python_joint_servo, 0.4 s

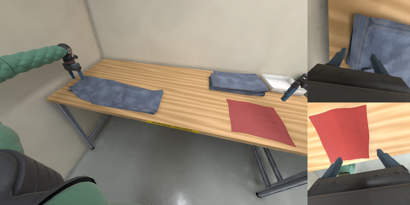R joints 94 67 -87 103 -87 96 -149, 748 -458 984, -1 -1 -100, 10 -100 1, 105. L joints 92 79 -98 70 93 -84 -3, 702 882 857, 0 0 -100, 10 -100 0, 75. Torso joints 572. Base. Head 20 42. Camera 139 31 1338, 69 25 -67, 34 -94 0
right.servo_j([1.645, 1.162, -1.523, 1.794, -1.521, 1.677, -2.606])
right.gripper.move(0.105)
left.servo_j([1.609, 1.381, -1.718, 1.228, 1.616, -1.461, -0.061])
left.gripper.move(0.075)
torso.move(0.572)
base.move(0.000, 0.000, 0.000)
head.move(0.351, 0.732)

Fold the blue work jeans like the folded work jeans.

left.servo_j([1.602, 1.381, -1.718, 1.231, 1.614, -1.452, -0.057])
